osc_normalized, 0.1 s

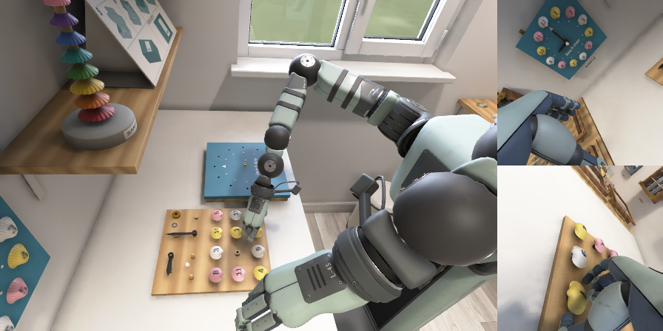R 469 -119 17, 0 0 -100, 57 82 0, 29, tips 13 11 91, 13 68 92, 5 37 62, -8 34 55. L 527 194 334, 0 0 -100, -100 0 0, 81, tips 13 10 103, 18 -89 104, 3 -89 105, -11 -90 102. Base. Camera 615 303 672, -19 -72 -67, -98 19 7

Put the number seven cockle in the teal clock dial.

[0.000, 0.000, 0.000, 0.000, 0.000, 0.000, 0.48, 0.000, 0.000, 0.000, 0.000, -0.006, 0.000, 0.000, 0.000, 0.000, 0.000, 0.000, 0.000, 0.000, 0.000, 0.000, 0.000, 0.000, 0.000, -1.00, 0.000, 0.000, 0.000, 0.000, 0.000, 0.000, 0.000, 0.000, 0.000, 0.000, 0.000, 0.000, 0.000, 0.000, 0.000]
